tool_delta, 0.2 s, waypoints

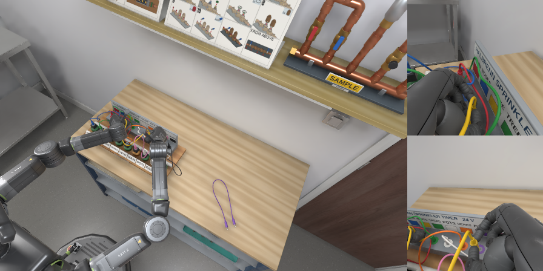R -169 1002 661, -59 72 36, 52 0 85, 2, tips 17 34 107, 18 56 109, 6 45 63, -10 43 56, -22 42 51. L -324 1094 808, 33 76 56, 86 0 -51, 0, tips 18 -36 106, 19 -57 108, 6 -44 74, -10 -40 66, -22 -39 59. Base. Camera 2035, 9 83 56, 99 -10 0

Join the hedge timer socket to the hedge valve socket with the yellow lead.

R500500500500500500498t502513493i503487492m500500500r500500500l500500500 L496500504t500498499i500503499m500500500r500500499l501500500 B500500500
